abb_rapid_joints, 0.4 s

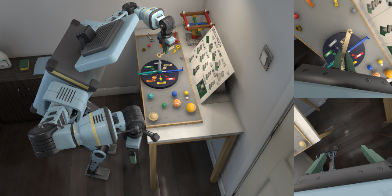R joints 12 124 32 102 123 -92 28, 445 -400 321, 0 0 -100, 0 -100 0, 110. L joints 114 72 -74 110 -88 100 90, 460 394 163, -1 0 -100, 79 -62 -1, 11. Torso joints 354. Base. Camera 606 -919 1299, -13 62 -77, 98 18 -3
T_ROB_R: MoveAbsJ [12.0,123.7,31.9,102.4,122.9,-91.5,27.7], vmax, fine, tool0;
T_ROB_R: g_MoveTo 110.0;
T_ROB_L: MoveAbsJ [114.0,71.6,-73.8,110.2,-88.5,100.2,90.3], vmax, fine, tool0;
T_ROB_L: g_MoveTo 10.9;
Set_torso [354.3];
Set_base [0.0,0.0,0.0];

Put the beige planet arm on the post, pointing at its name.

T_ROB_L: MoveAbsJ [112.8,69.9,-74.1,111.3,-89.3,99.1,101.9], vmax, fine, tool0;
T_ROB_L: g_MoveTo 7.7;
Set_base [0.0,0.2,0.0];
